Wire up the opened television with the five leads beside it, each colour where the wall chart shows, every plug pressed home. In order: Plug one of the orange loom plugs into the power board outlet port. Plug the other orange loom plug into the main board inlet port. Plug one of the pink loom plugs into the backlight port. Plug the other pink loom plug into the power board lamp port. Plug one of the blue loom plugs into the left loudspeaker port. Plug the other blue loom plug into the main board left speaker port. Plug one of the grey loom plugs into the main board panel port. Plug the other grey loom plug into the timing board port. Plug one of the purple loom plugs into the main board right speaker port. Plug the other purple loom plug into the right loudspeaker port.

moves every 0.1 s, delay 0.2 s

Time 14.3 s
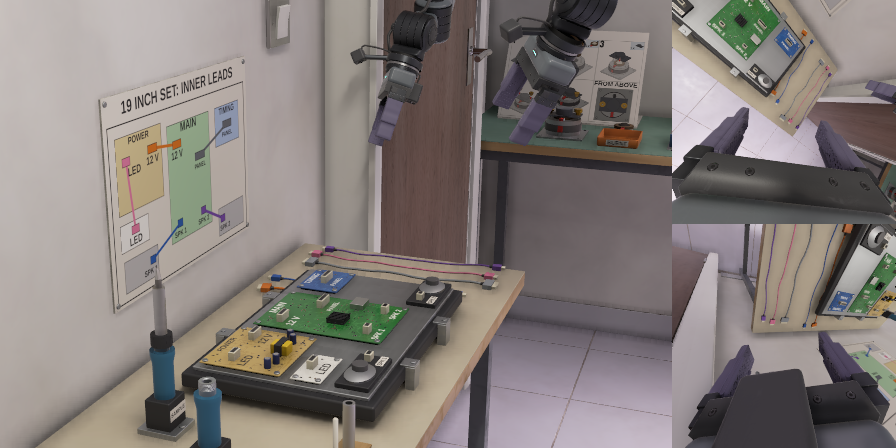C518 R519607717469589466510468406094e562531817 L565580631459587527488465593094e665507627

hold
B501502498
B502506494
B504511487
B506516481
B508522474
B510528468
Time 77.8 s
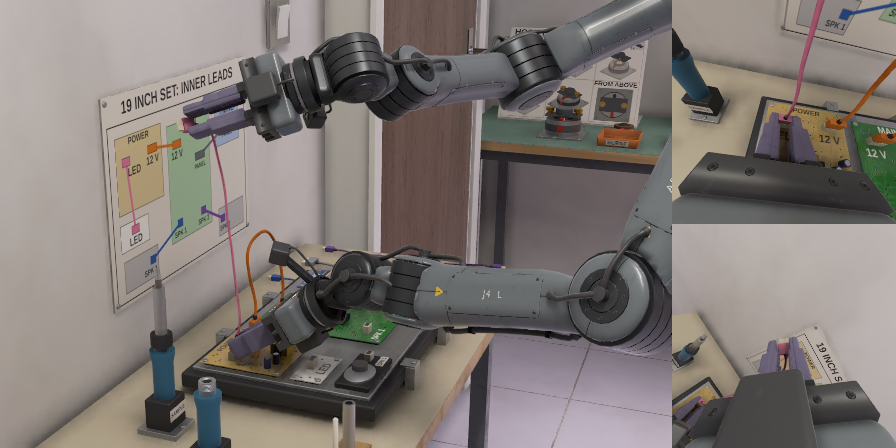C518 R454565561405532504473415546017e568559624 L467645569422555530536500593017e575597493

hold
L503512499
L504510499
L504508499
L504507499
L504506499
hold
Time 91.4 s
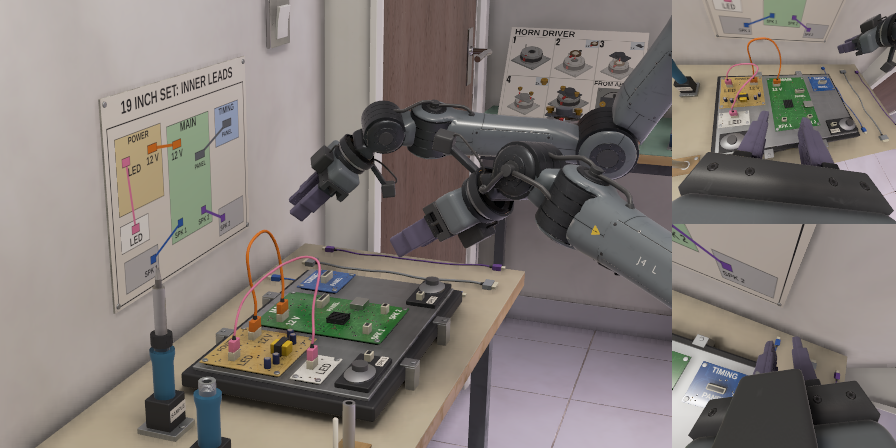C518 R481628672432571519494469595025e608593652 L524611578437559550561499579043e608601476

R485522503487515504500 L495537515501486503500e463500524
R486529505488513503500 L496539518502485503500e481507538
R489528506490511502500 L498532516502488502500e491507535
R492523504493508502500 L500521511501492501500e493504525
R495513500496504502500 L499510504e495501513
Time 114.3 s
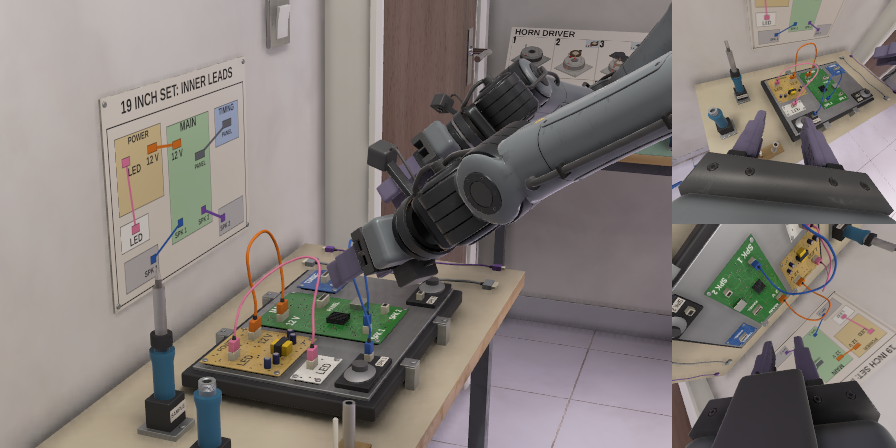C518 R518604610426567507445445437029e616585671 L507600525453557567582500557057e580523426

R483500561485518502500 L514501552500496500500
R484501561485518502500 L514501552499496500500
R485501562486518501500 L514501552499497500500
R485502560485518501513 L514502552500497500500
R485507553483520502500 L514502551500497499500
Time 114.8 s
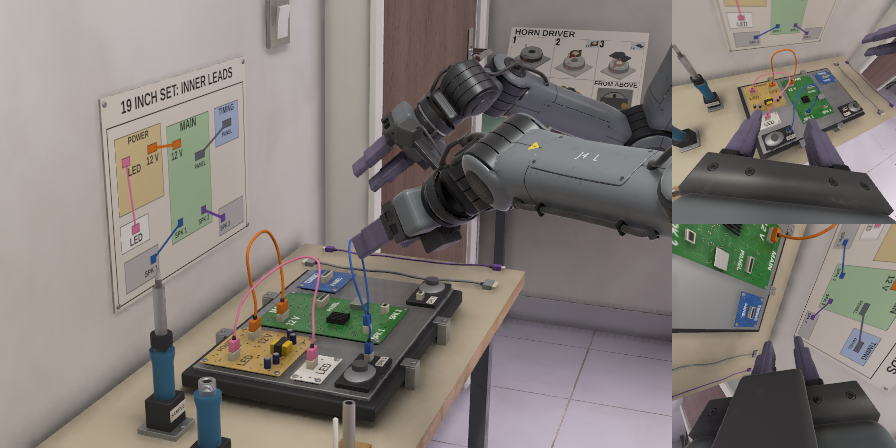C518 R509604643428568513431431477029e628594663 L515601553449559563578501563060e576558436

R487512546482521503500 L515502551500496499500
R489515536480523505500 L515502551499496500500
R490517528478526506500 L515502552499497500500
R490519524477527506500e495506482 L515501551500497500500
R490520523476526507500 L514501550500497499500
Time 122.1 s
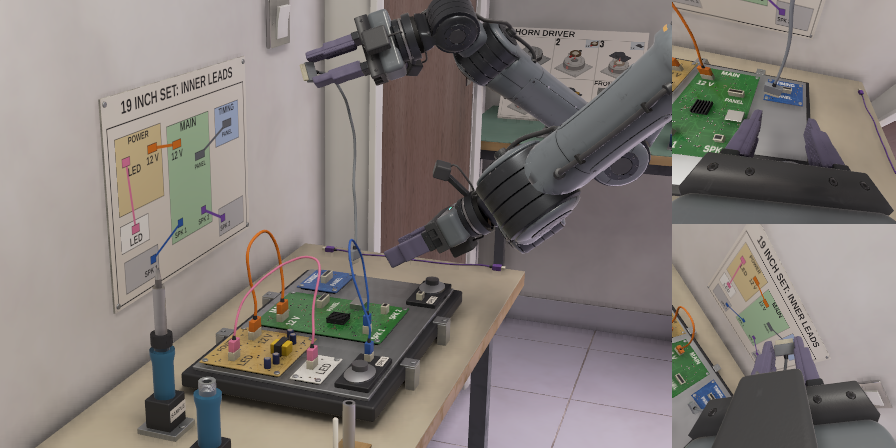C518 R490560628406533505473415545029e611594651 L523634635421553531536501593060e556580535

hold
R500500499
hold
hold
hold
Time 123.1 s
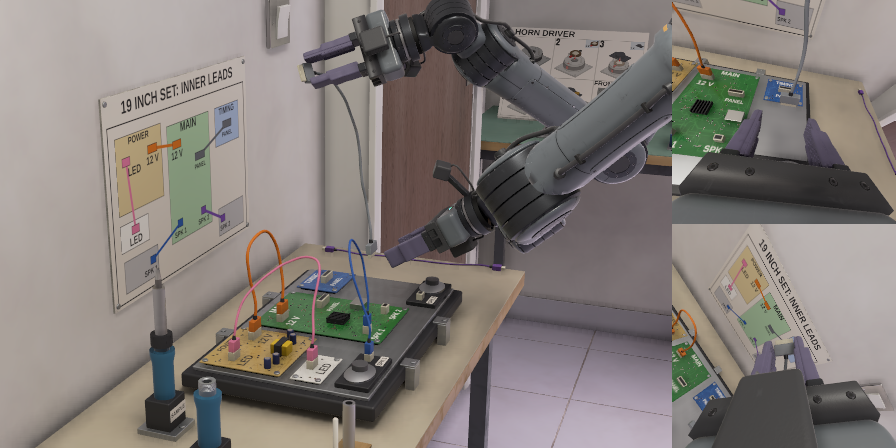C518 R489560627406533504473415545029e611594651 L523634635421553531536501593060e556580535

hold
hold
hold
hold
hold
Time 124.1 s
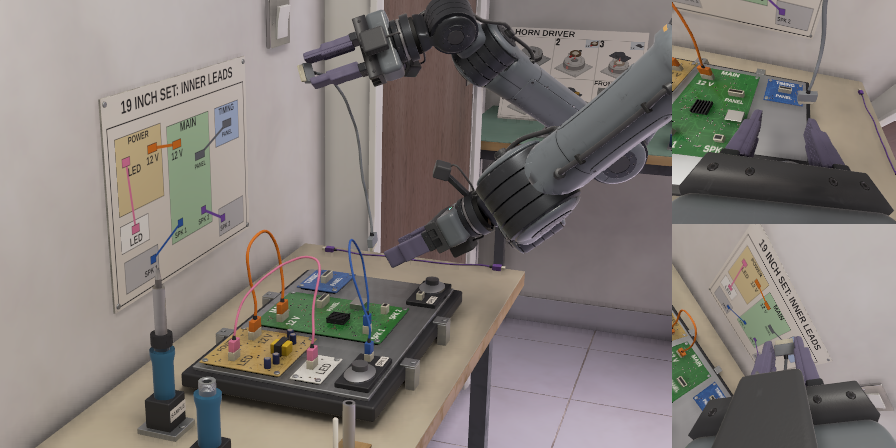C518 R489560627406533504473415546029e611594651 L523634635421553531536501593060e556580535

hold
hold
hold
hold
hold
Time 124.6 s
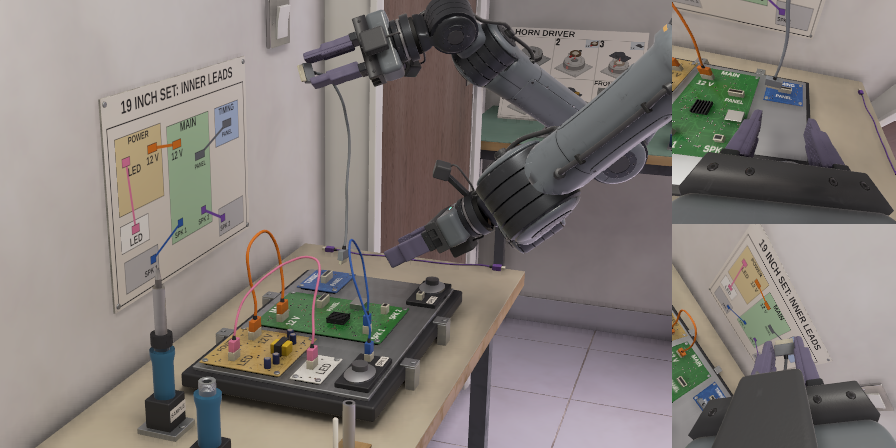C518 R489560627406533504473415546029e611594651 L523634635421553531536501593060e556580535

hold
hold
hold
hold
hold
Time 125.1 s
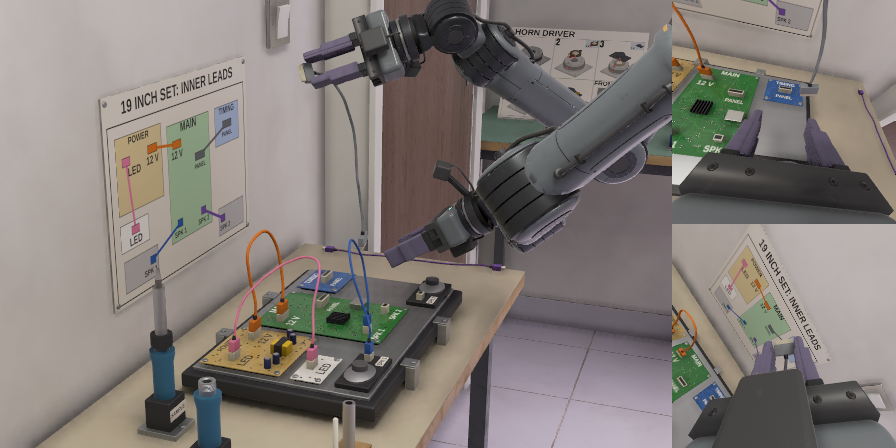C518 R489560627406533504473415546029e611594651 L523634635421553531536501593060e556580535

hold
hold
hold
hold
hold
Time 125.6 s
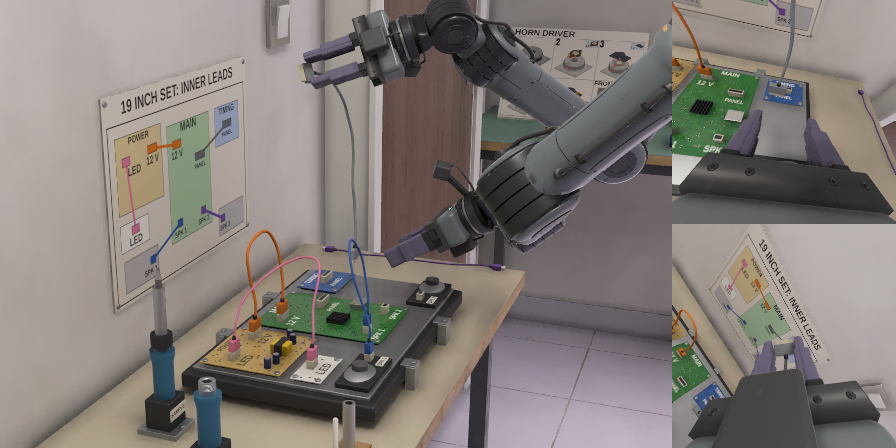C518 R489560627406533504473415546029e611594651 L523634635421553531536501593060e556580535

hold
hold
hold
hold
hold
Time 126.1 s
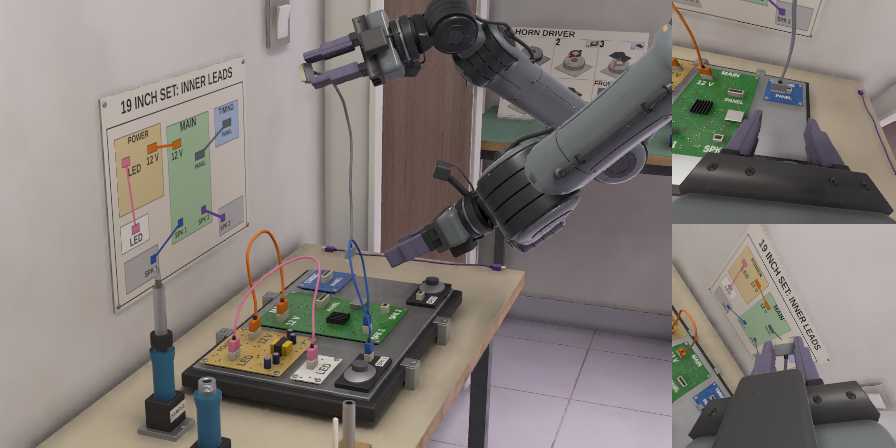C518 R489560627406533504473415546029e611594651 L523634635421553531536501593060e556580535

hold
hold
hold
hold
hold
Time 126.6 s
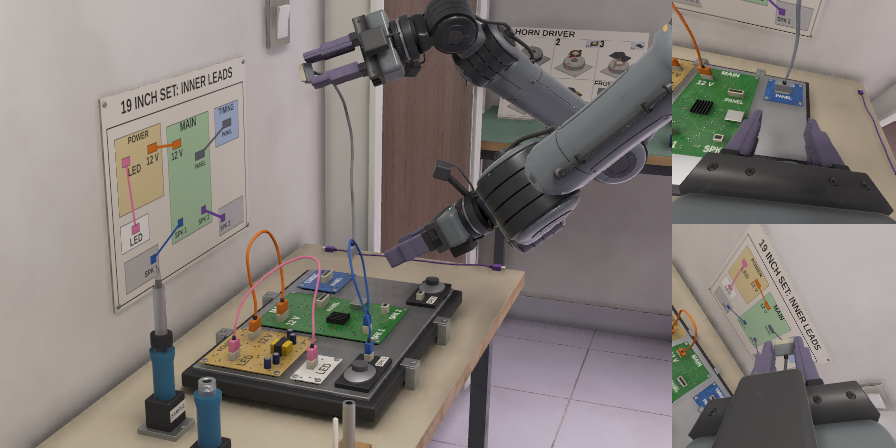C518 R489560627406533504473415546029e611594651 L523634635421553531536501593060e556580535

hold
hold
hold
hold
hold
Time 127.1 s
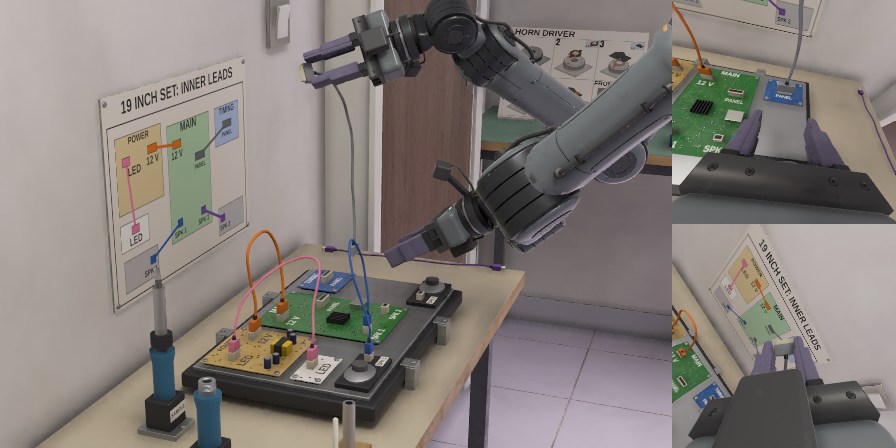C518 R489560627406533504473415546029e611594651 L523634635421553531536501593060e556580535

hold
hold
hold
hold
hold
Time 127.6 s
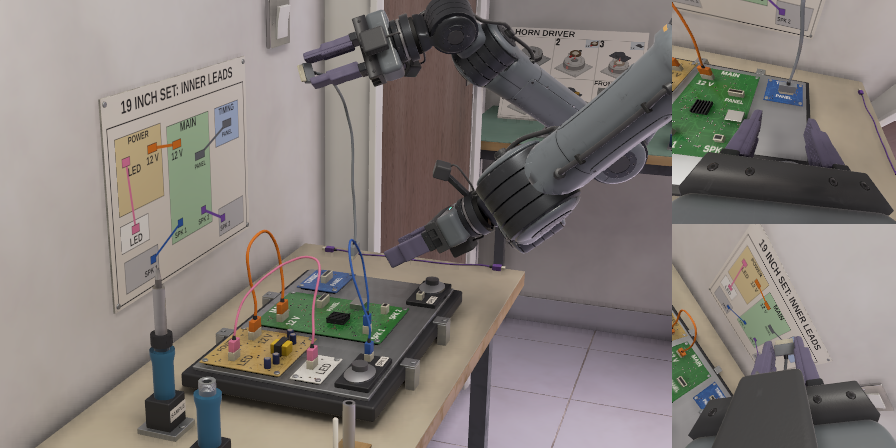C518 R489560627406533504473415546029e611594651 L523634635421553531536501593060e556580535

hold
L496500503499498498494
L491501505497497495500
L487501508496496492500
L485501508496495491500
L488501507496496492500
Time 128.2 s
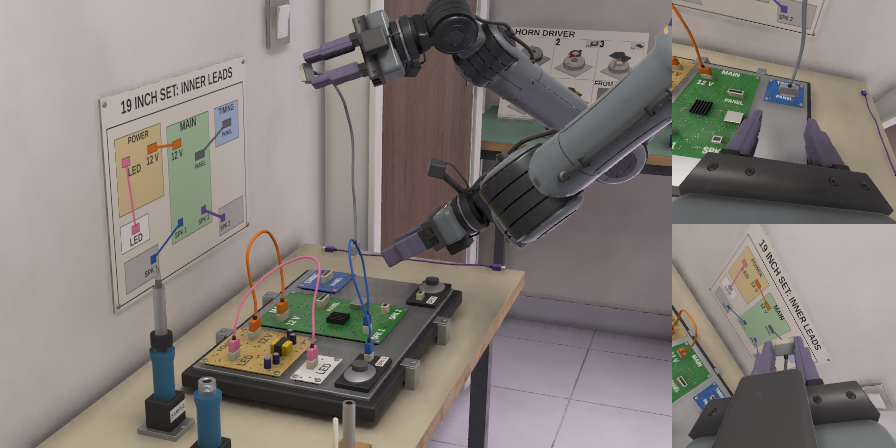C518 R489560627406533504473415546029e611594651 L521634636422556528534501594060e558581536

L492501505497497494500
L496500502
L499500500
hold
hold
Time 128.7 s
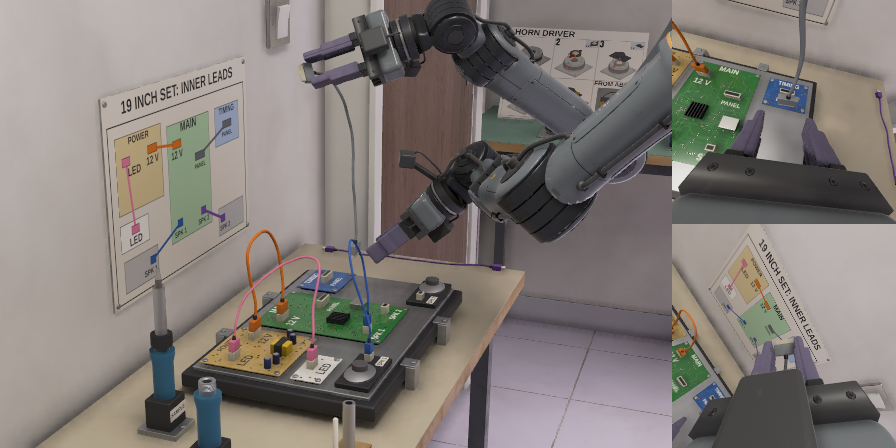C518 R489560627406533504473415545029e611594651 L516634639428567519528503596054e562582541

L496500502
L491500504
L487499506500501499500
L486499506
L488500504
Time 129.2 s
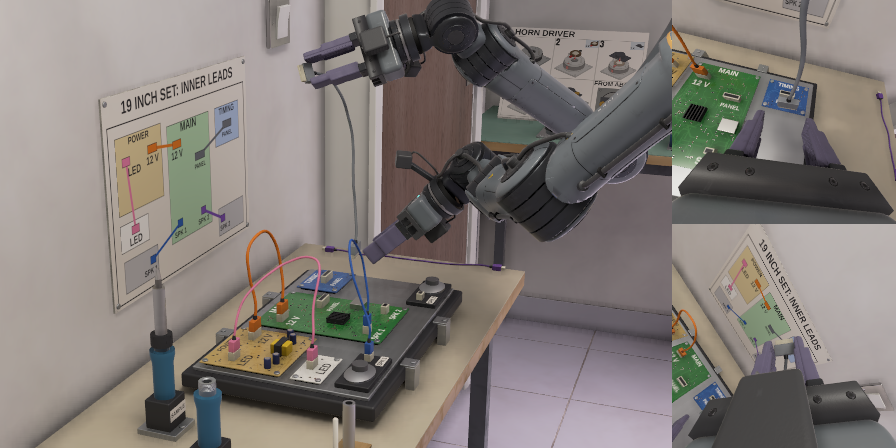C518 R489560627406533504473415546029e611594651 L513634640428567519528503596054e563581542

L492499503
L496499501
L498500500
hold
L500500500500500500460
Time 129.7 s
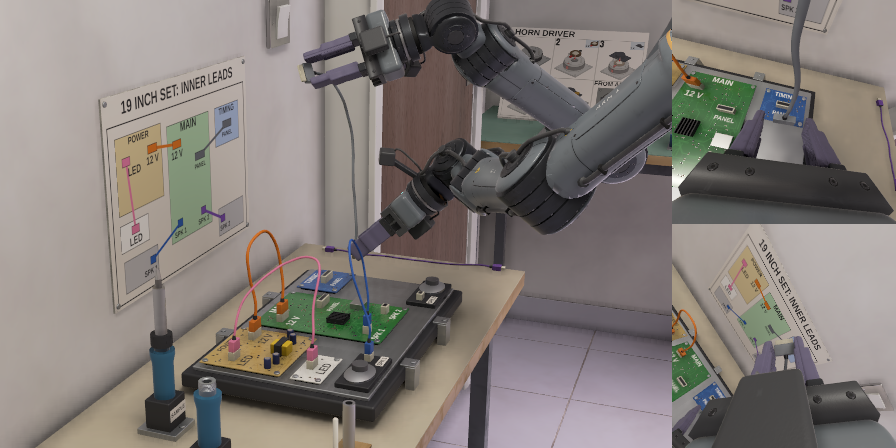C518 R489560627406533504473415545029e611594651 L508634642429567520529503596054e563580544

L500500500500500500460
L500500500500500500460
hold
hold
L500500500500500500460
hold
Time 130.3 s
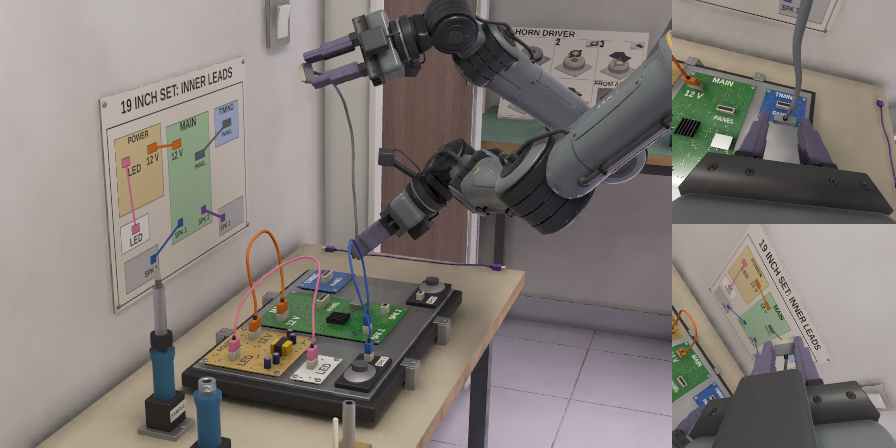C518 R489560627406533504473415546029e611594651 L508634642429567520529503596034e563580544

hold
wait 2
R494503502 L494502502501501500500
R487506504 L487504504501503500500
R480507506 L480505506501504500500
R477508507 L476506506502505500500
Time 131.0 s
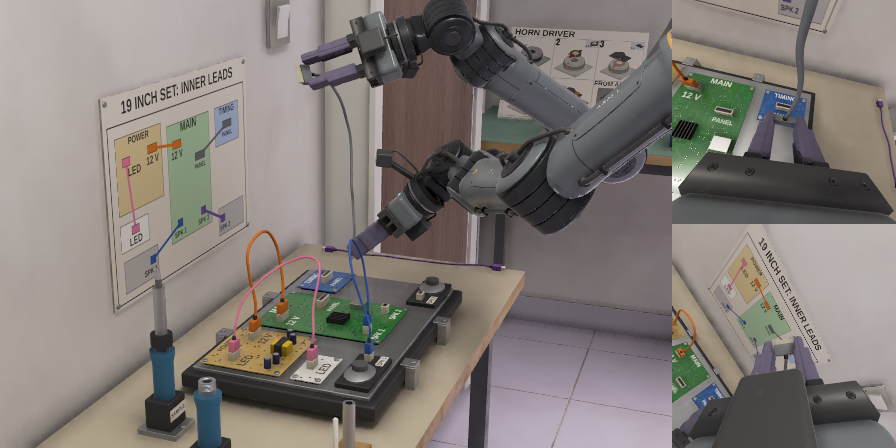C518 R488561628406533504473415546029e610594651 L507635642429567521530502595029e563580544

R481511506 L481508505502504500500
R488513504 L488510504
R494514502 L494511503
R497513502 L497510501
R499508501 L499506500
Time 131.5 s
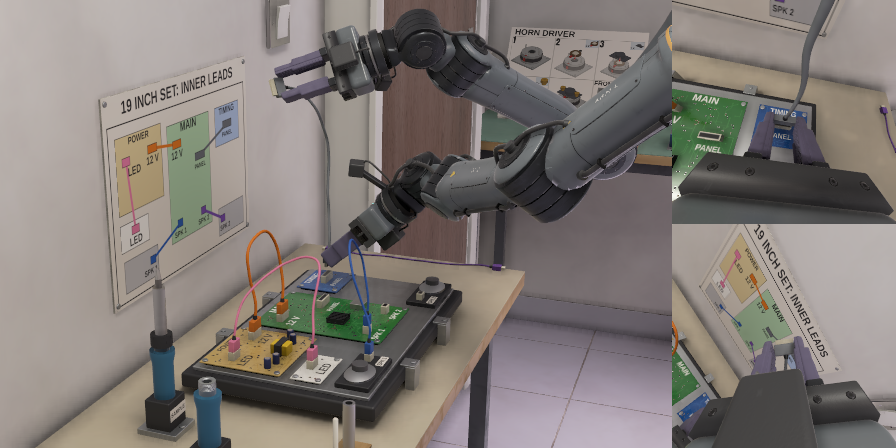C518 R478567631406533504473415546029e607592651 L497640645430567526536500593029e563577549

hold
R500500500
L500500500
L500501500500501500500
L500503500500501499500
L500504500
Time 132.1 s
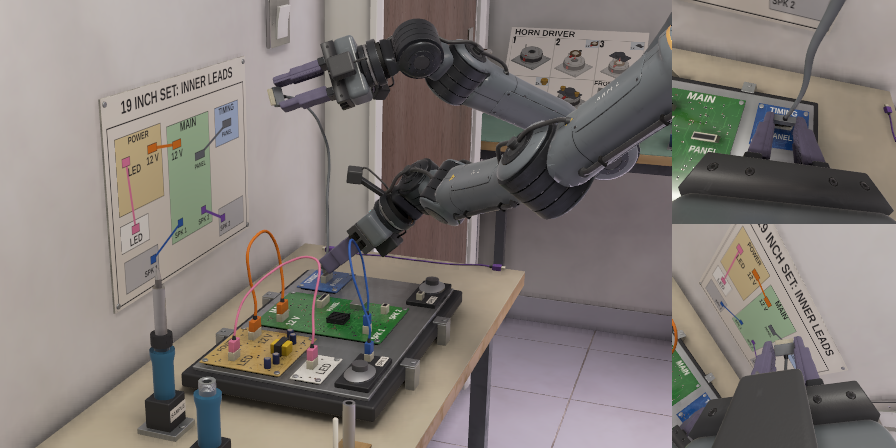C518 R478569631406533504473415545029e607592651 L497642645430567526536500593029e564577550

L500505500
L501506499
L501507498
L501508497
L501510497
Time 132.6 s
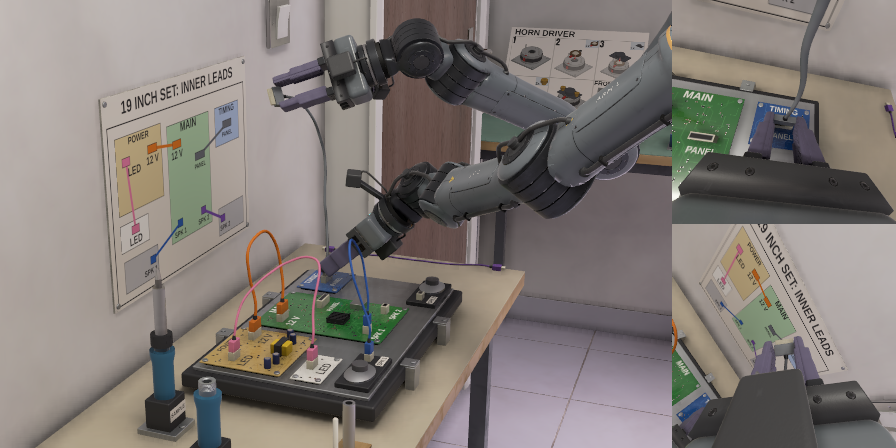C518 R478569631406533504473415545029e607592651 L497643645431567527536500593029e564577550

L501512497
L501511497
L501509497
hold
hold
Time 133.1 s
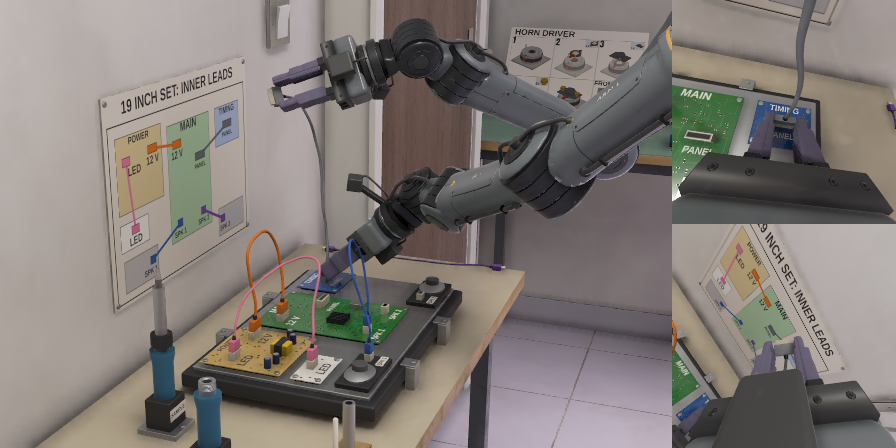C518 R478569631406533504473415545029e607592651 L497645645430566528536500593029e565577551

L500506498
L500503499499500498517
L500502500
hold
hold
hold
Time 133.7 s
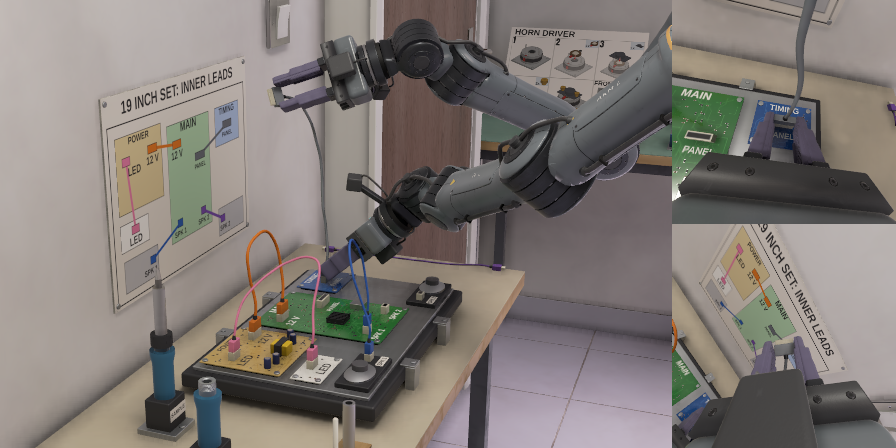C518 R478569631406533504473415546029e607592651 L497645645431567527536500593029e565577551

hold
L501498499
L507492497e499508488
L515485493500501500500e496513477
L523477486500502500500e491516464
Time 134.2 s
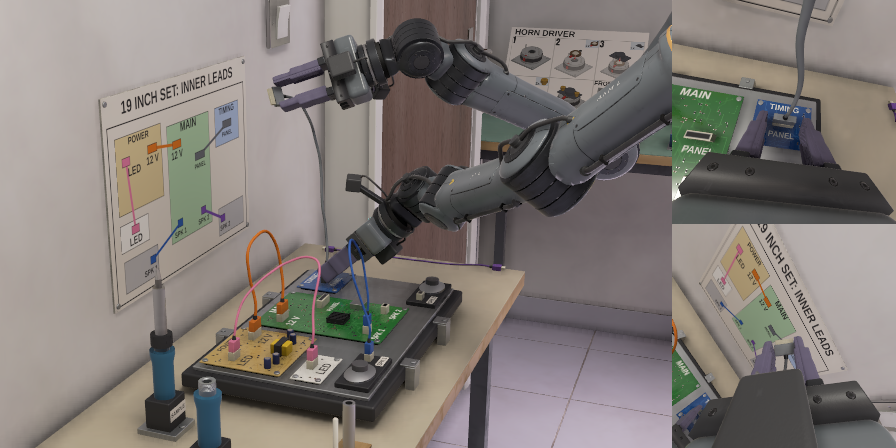C518 R478569631406533504473415546029e607592651 L497645645431567527536500593046e565577551

R500501499 L527472479500504501500
R502505499504498498500 L528469472501506501500
R505511498509495496500 L528469466501509502500
R508518497515491494500 L527469464501510502500
R510525495520489492500 L526470463501511502500
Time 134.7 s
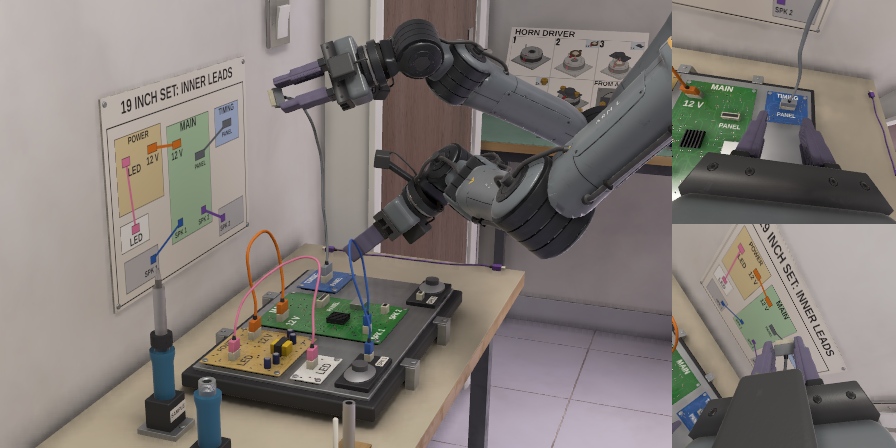C518 R478570631406534504471414543029e607592652 L509632636432567532542499591046e559585530

R512528496523488491500 L526469464501511502500
R512528495524487491500 L526469463501510502500e498499450
R512528495524487491500 L522471461501510502500e505500448
R513528495523487490500 L517475457501511502500e514501443
R513528495523487490500 L507480452501510502500
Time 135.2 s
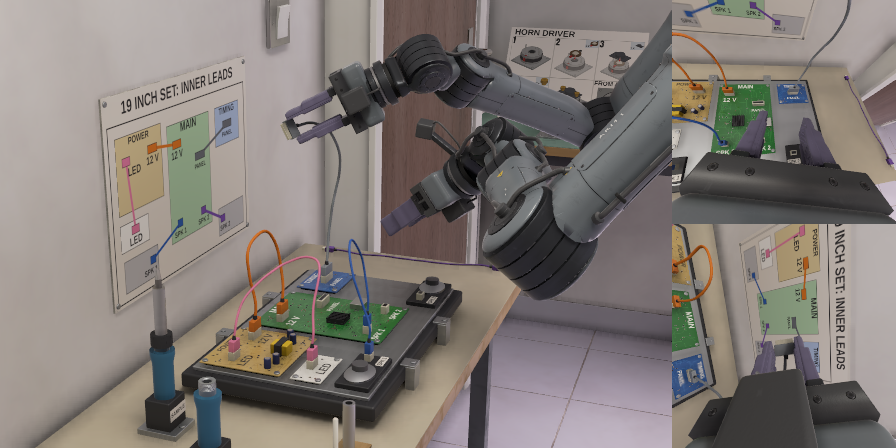C518 R484583628411546500454411502029e610590660 L524614616438563546559499581046e554585501

R512528495524487491500 L497486449502508501500
R513529495524487491500 L491491448502508501500
R514530495523488490500 L488494447501508501500e522483444
R515532493523488490500 L487494446500508501500
R516534492523488491500 L488494447501508501500
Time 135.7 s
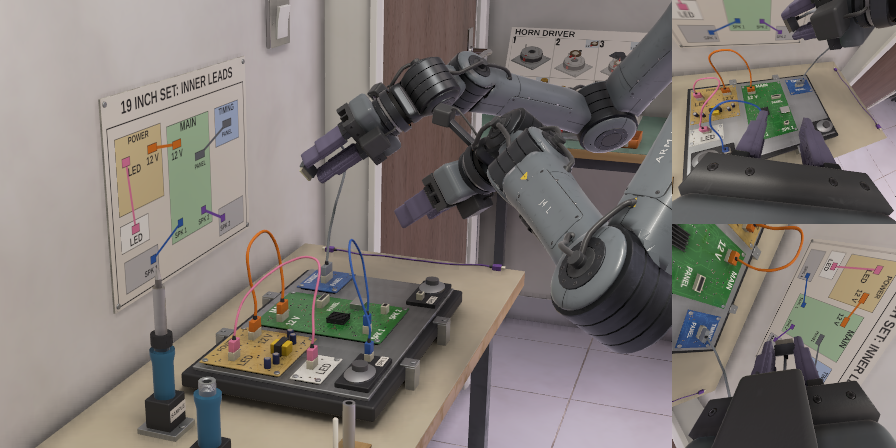C518 R491599626420560504446431452029e610585668 L527604590445560558572499569046e567585469

R517536493524487491500 L488494449501507500500
R518536493524488490500 L489495452501507500500
R518536494523488490500 L490495462501506501500
R517536493522488491500 L493496473501504501500
R514534496518491493500 L496498487
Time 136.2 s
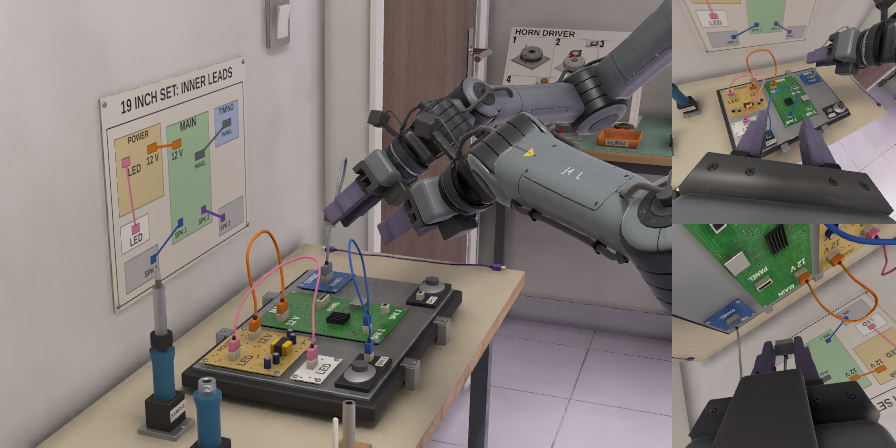C518 R501619622430570518454476415029e604577673 L520601559454558567582500557046e574557437

R509531497511494495500 L499500496
R504527499505497497500
R502522499
R500512499
R500504500
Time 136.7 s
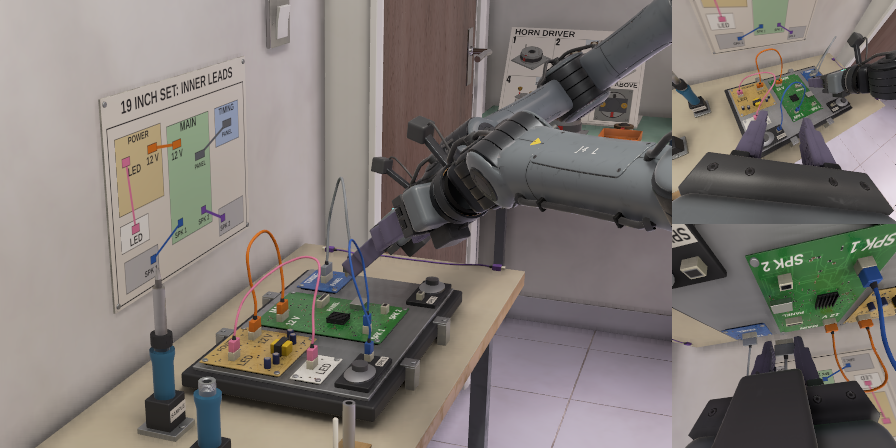C518 R506636620435571526464501407029e597573672 L519600554455557569583500555046e575552434

hold
hold
R494501498
R487503497
R480503497500501501500
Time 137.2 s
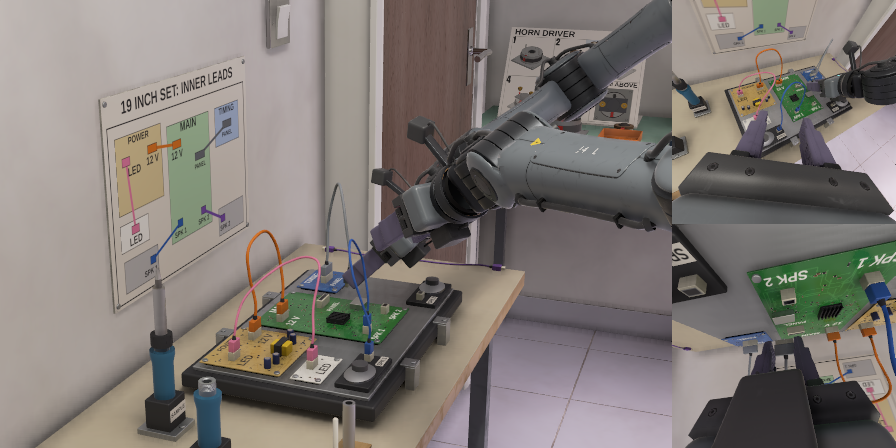C518 R506639620435571525464501407029e597573672 L519600554455557569583500555046e575552434

R478503497 L499500500
R483505498
R491507499
R497506499
hold
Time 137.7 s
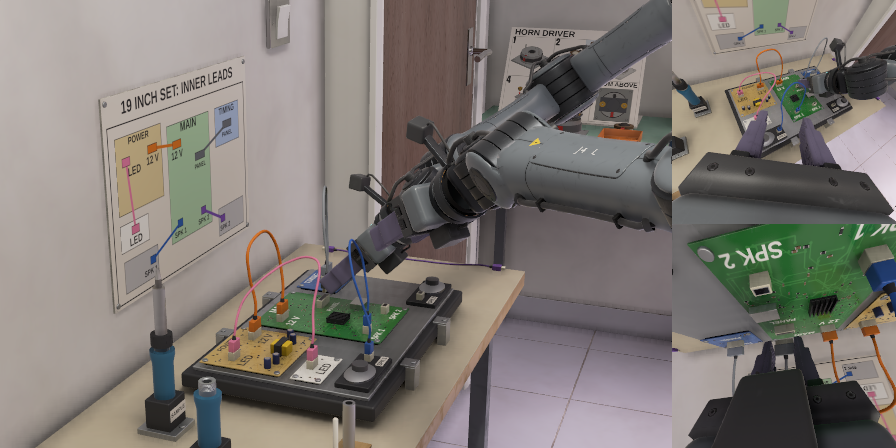C518 R496641618434571526463500407029e591573665 L518600554455557568583500555046e575552434

hold
hold
R500501501
R500503501
R500504501499499500500
R500505500
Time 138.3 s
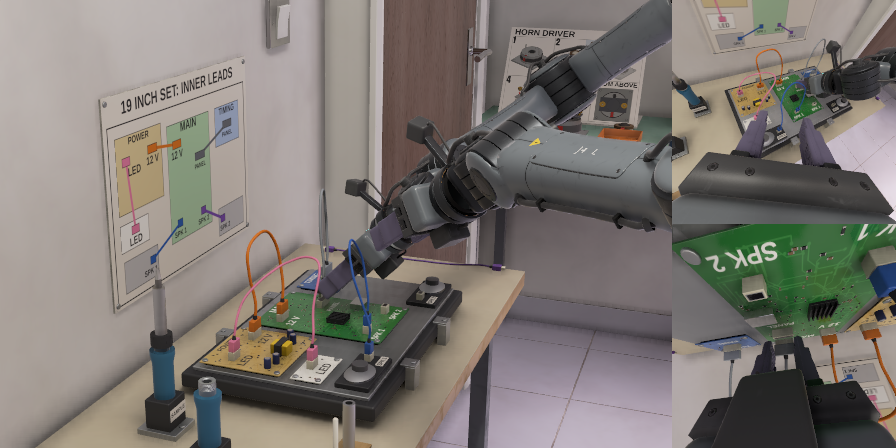C518 R496642618434571526463500407029e591573665 L518600554455557569583500555046e575552434

R501506501500500500500
R502507501
R503508501
R503509501
R503510501
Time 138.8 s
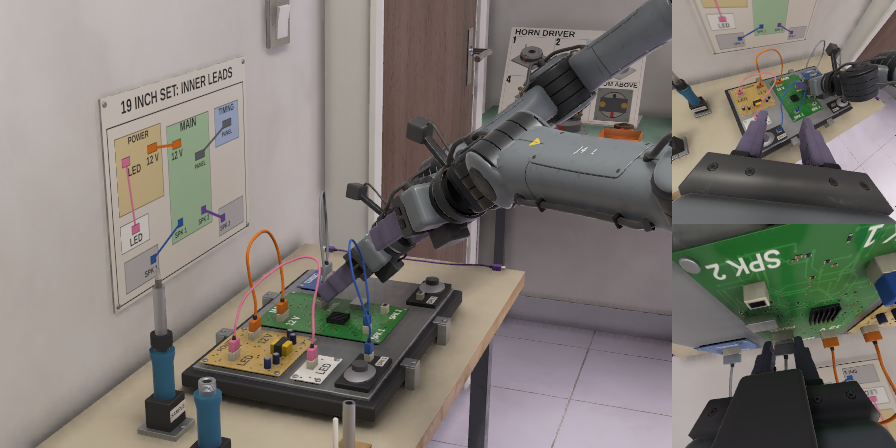C518 R496644618433570525464499407029e591573665 L518600554455557569583500555046e575552434

R503511501
R503509501
hold
hold
R502505501
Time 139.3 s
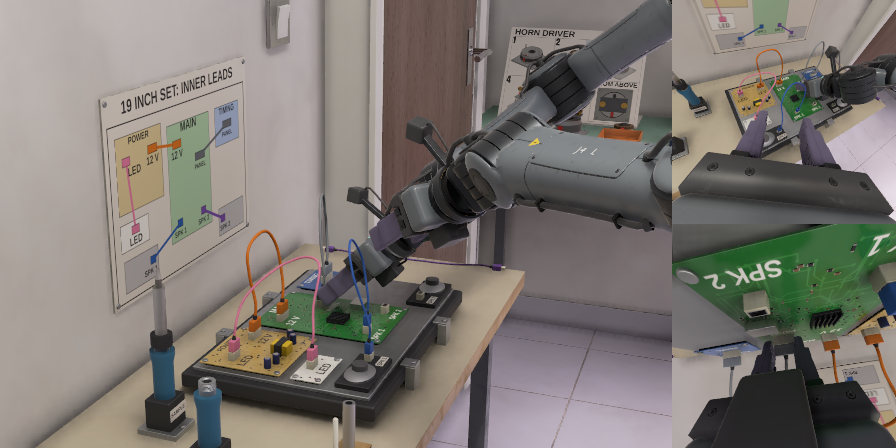C518 R496645618433570525464499407029e591573665 L518600554455557569583500555046e575552434

R501502501500500498517
R500501501
hold
R500501500
hold
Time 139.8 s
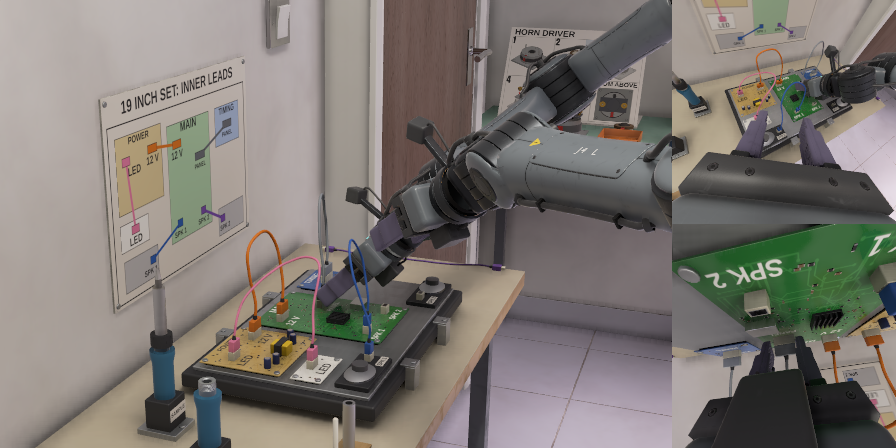C518 R496645618434570526464500407046e591573665 L518600554455557569583500555046e575552434

hold
R502498500
R508491497
R516482495499500500500
R524468497496500501500e521502520
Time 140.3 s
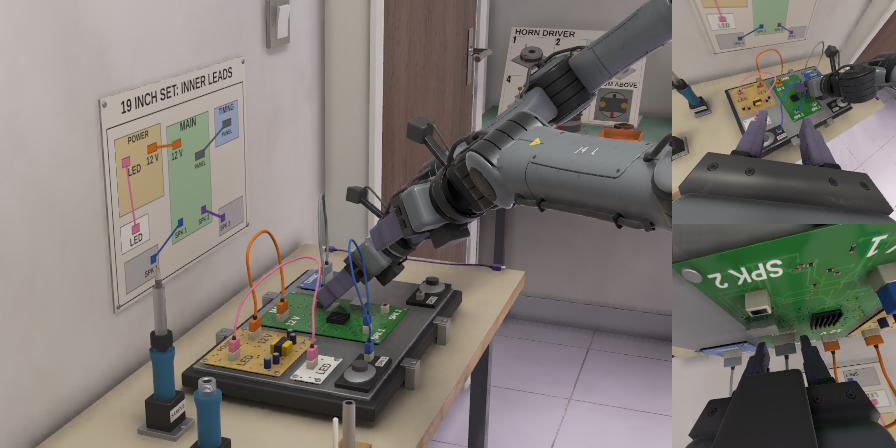C518 R497644618434571525464500407046e592573666 L518600554455557569583500555046e575552434

R527456501493499503500e531502527
R525449508490498504500e537502530
R521446514487498505500e542504527
R517446521485498506500
R514451526484500506500
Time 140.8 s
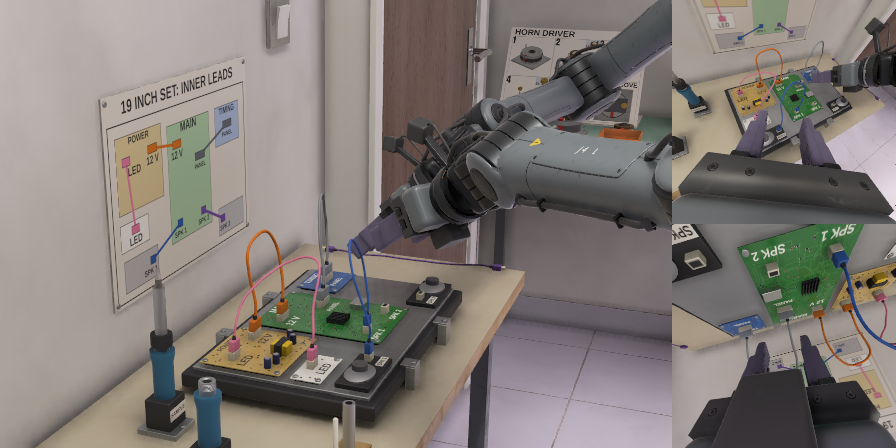C518 R511620620429570513467483407046e609575679 L518600554455557569583500555046e575552434

R506466531481510505500
R498482535478521503500
R491493538477526501500
R488499542477527501500
R487501544477527501500
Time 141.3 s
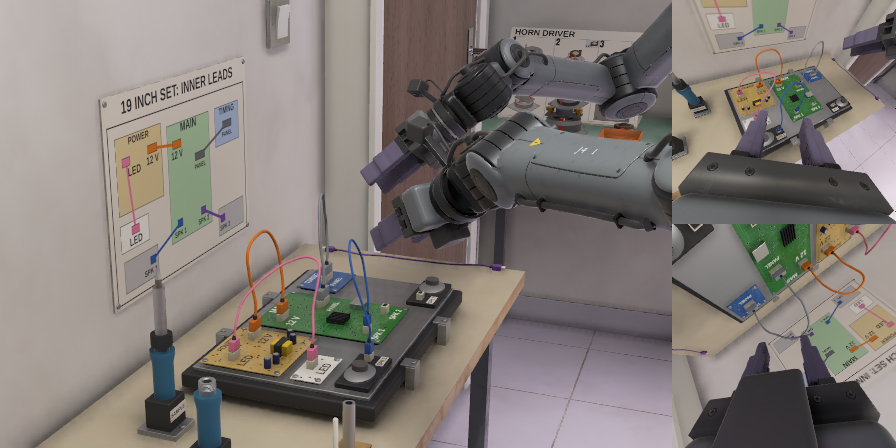C518 R513604635425566505452452426046e622575685 L518600554455557569583500555046e575552434

R487502545478528501500 L501500502500500500497
R487503544478528501500 L504501510500499500500
R488505543477527502479 L507501520499498500500
R490508542477526503500 L512502534499496499500
R493511541478526504500 L516502544499494499500
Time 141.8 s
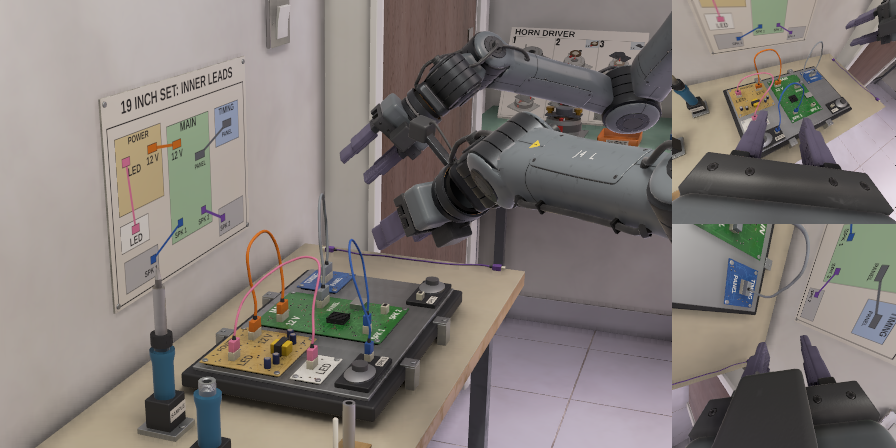C518 R506605659429569514430431485046e624580681 L519600557454557568583500556046e575554435

R495515539478527505500 L518502548499494499500
R496518538477527506500 L518502549499494500500
R496520537477526507500 L517503548500494500500
R497521537478526507500 L517502549500494499500
R497521536479526507500 L517503548499494499500
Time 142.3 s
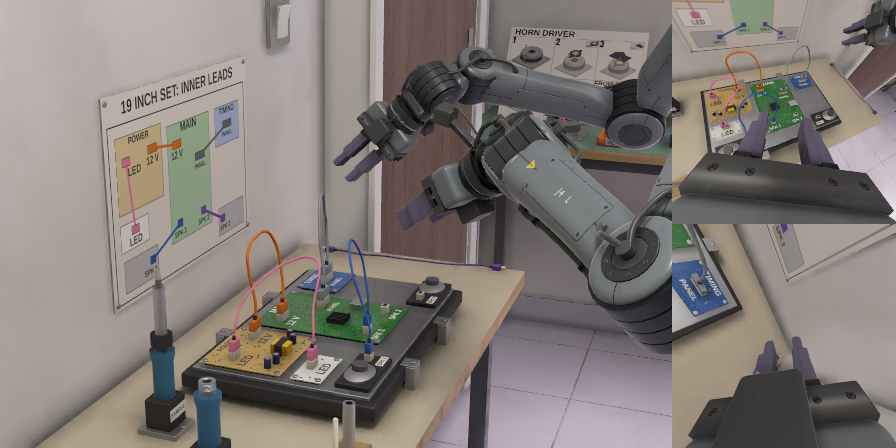C518 R502614683431570518449435556025e627587674 L529602584448559562576500565043e571583462

R497520535479525507500 L516505546499494500500
R497517530481522506500 L512510538500493500500
R497515525484518505500 L506516529501492501500
R498514524486517505500 L504520525500491501500
R498517526484520505500 L502529524501488501500e473478563
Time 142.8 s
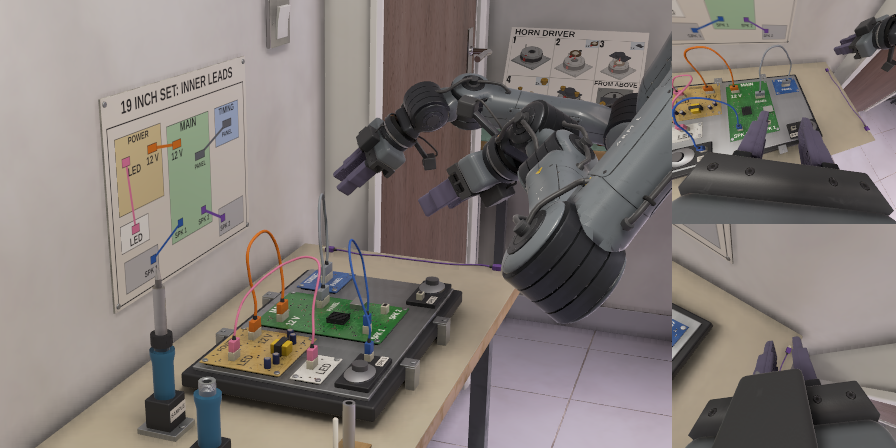C518 R501624701432570522488460591025e624591667 L536606607441559554567500574043e551580491

R497520529480523506500 L500540524502485502500e486484570
R494525525482521506500 L496544523502484503500e502494567
R491530517486516505500 L496542521501484503500e518506557
R490530509489512504500 L498534516501487502500
R491525504491509503500 L500525511501491501500
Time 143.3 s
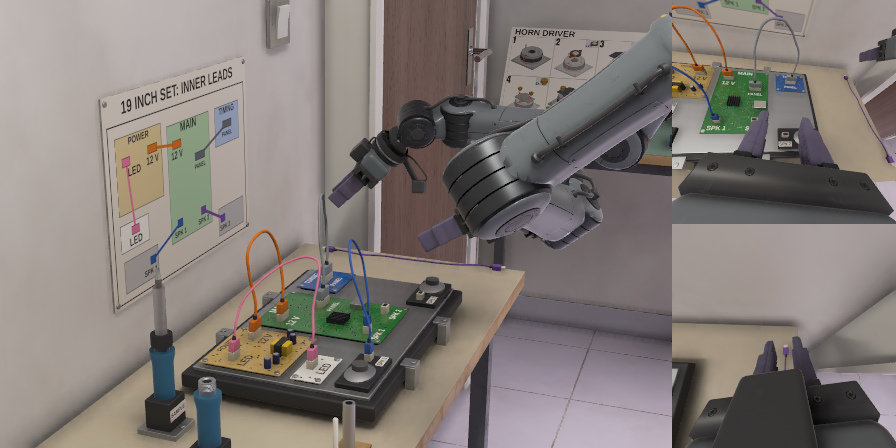C518 R498637714433570524525491596025e615591662 L535626620425555538545500589043e547575525

R494515502495506502500 L500515505500495501500
R497505500
hold
R500500500
hold
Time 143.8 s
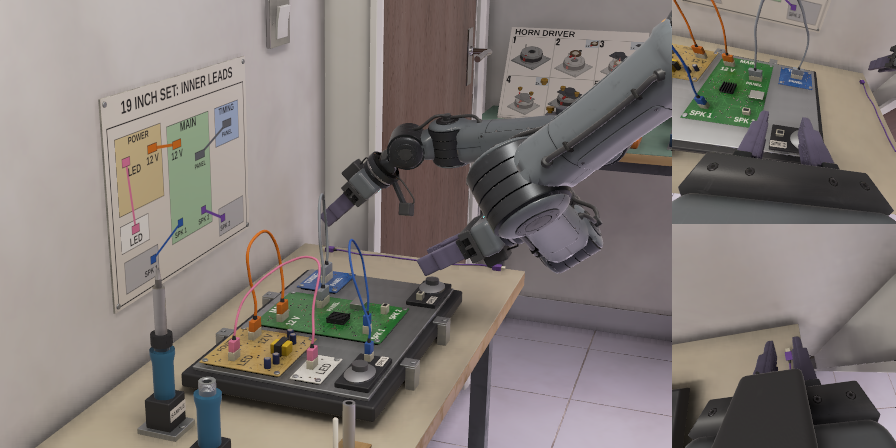C518 R495644715433570524535501594025e610589660 L535633623421553531537500593043e553578532

R500506500
R501515500500499499500
R501522500
R501525501500499499500
R501522500
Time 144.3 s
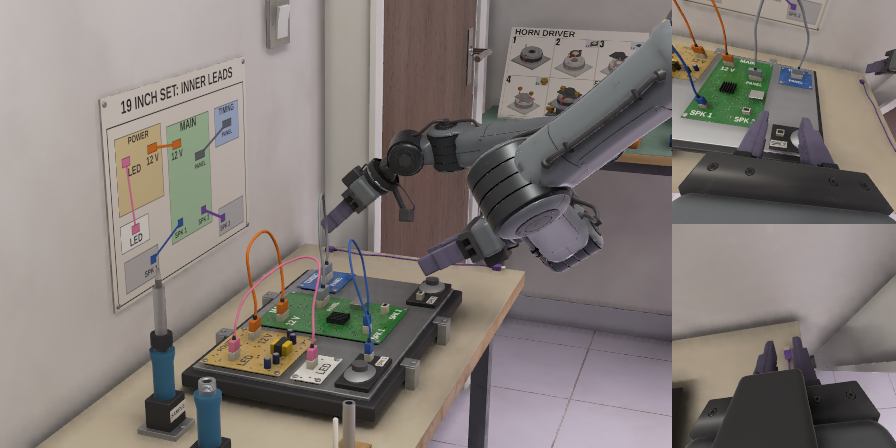C518 R495650715434571524534500594025e608588661 L535633623421553531537500593043e553578532

R500516500
R500510500
R500505500
hold
hold
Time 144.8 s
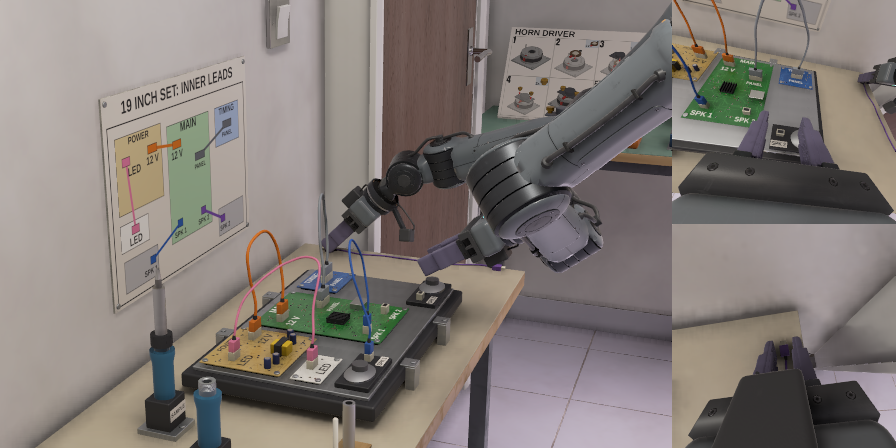C518 R495658715434571523533500594025e605586661 L535633623421553531537500593043e553578532

R500500500500500500475
hold
hold
hold
hold
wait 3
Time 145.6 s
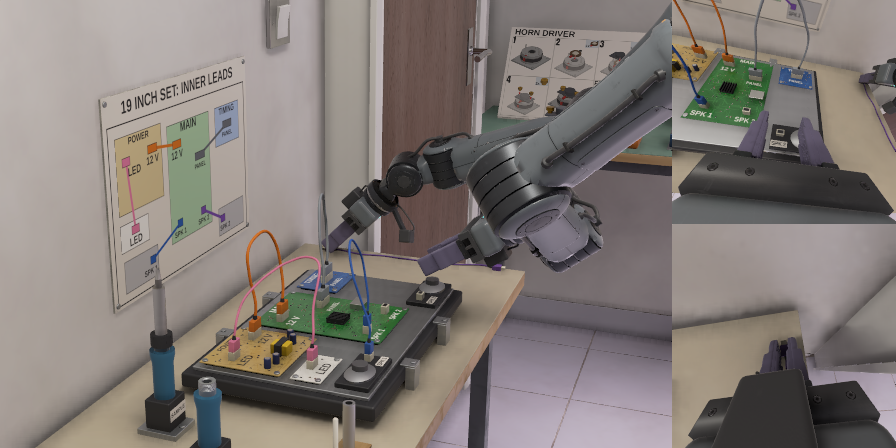C518 R495658715434571523533500594012e604586661 L535633623421553531537500593043e553578532

R501491492
R501479485
R501464480
R500452481501498500500
R500444486507492500500
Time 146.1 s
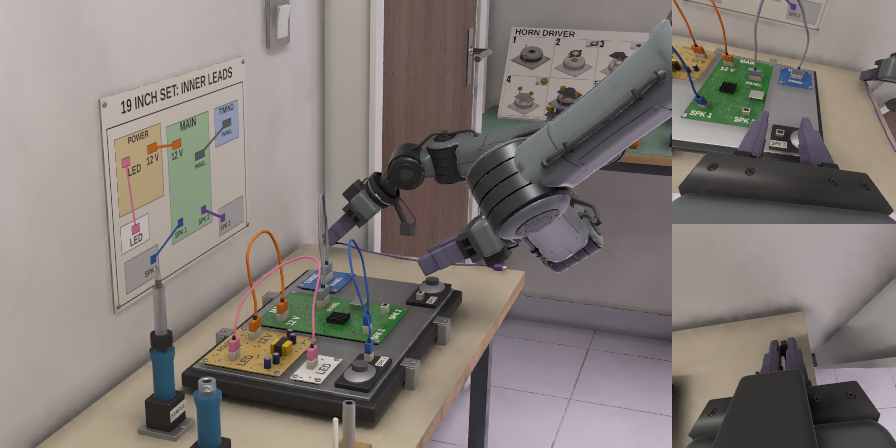C518 R496649710434571523533500594012e611591658 L535633623421553531537500593043e553578532

R499441492514486500500
R499441495517482500500
R499440496518481500500e506495514
R499440496518481500500
R501441495518481500500
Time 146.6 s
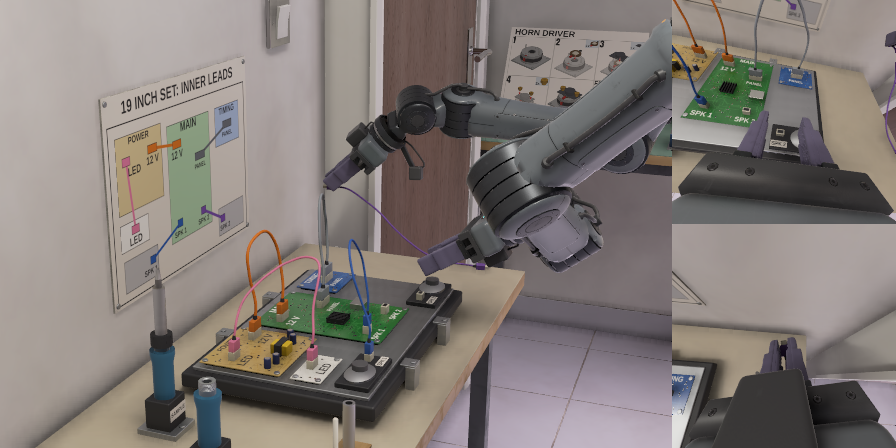C518 R496621705429567523512480597012e618592661 L535633623421553531537500593043e553578532

R509449492519480502500
R519460487520480505500
R529474481520480508500
R534483478520481510500
R536488476521481511500
